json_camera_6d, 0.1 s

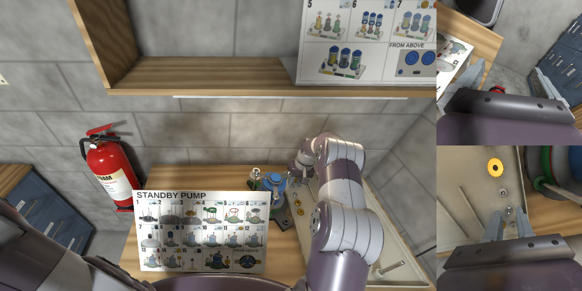R 342 168 866, -1 72 70, -100 -6 6, 29. L -383 342 493, 1 72 69, -96 20 -20, 94. Base. Camera 767, 0 -72 -69
{"right": {"position": [0.342, 0.168, 0.866], "rotation": [-0.084, 0.693, -0.716, -0.996, -0.064, 0.056], "gripper": 0.029}, "left": {"position": [-0.383, 0.342, 0.493], "rotation": [0.284, 0.662, -0.693, -0.959, 0.201, -0.200], "gripper": 0.094}, "base": [0.000, 0.000, 0.000]}

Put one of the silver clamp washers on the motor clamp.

{"right": {"position": [0.342, 0.180, 0.878], "rotation": [-0.085, 0.695, -0.714, -0.996, -0.063, 0.056], "gripper": 0.029}, "left": {"position": [-0.384, 0.343, 0.493], "rotation": [0.284, 0.663, -0.693, -0.959, 0.202, -0.200], "gripper": 0.094}, "base": [0.000, 0.000, 0.000]}
